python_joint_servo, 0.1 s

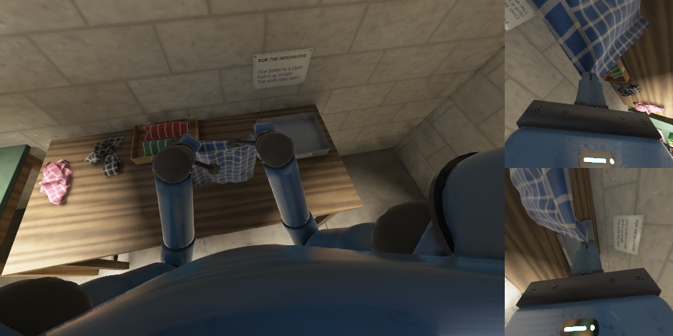R joints -24 3 143 -18 -102 103, 482 -110 416, 73 -1 -69, 69 -1 73, 3. L joints -23 4 143 -17 -103 57, 485 110 414, 72 0 -70, -49 71 -50, 2. Torso joints 840. Base. Camera 94 -11 928, 47 -9 -88, -19 -98 0
right.servo_j([-0.416, 0.057, 2.504, -0.314, -1.785, 1.806])
right.gripper.move(0.003)
left.servo_j([-0.408, 0.071, 2.493, -0.292, -1.798, 1.000])
left.gripper.move(0.002)
torso.move(0.840)
base.move(0.000, 0.000, 0.000)

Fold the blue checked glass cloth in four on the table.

right.servo_j([-0.420, 0.058, 2.503, -0.317, -1.785, 1.808])
right.gripper.move(0.004)
left.servo_j([-0.405, 0.069, 2.495, -0.289, -1.796, 0.999])
left.gripper.move(0.004)
